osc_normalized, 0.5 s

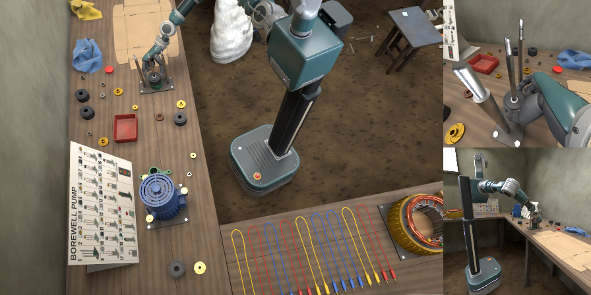R 495 -396 877, 16 58 -80, 96 -28 -1, 35, tips 15 14 124, 15 82 126, 6 45 62, -10 43 56, -22 41 51. Base. Camera 678 564 2036, -22 -37 -90, -88 47 3

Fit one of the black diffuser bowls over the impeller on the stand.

[-0.009, 0.009, -0.024, 0.000, 0.000, 0.000, 0.59, 0.008, 0.001, 0.004, 0.000, 0.000, 0.000, 0.000, 0.000, 0.000, 0.000, 0.000, 0.000, 0.000, 0.000, 0.000, 0.000, 0.000, 0.000]
